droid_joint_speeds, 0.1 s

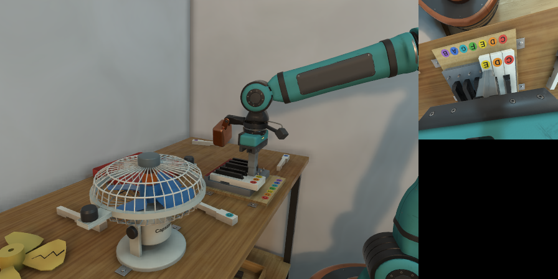R joints -2 -16 126 0 70 12, 470 12 60, 0 0 -100, 17 99 0, 0. Camera 344 803 373, 30 -91 -27, -95 -32 2

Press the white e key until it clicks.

[0.00, -0.04, -0.12, 0.00, 0.16, 0.00, 1.00]
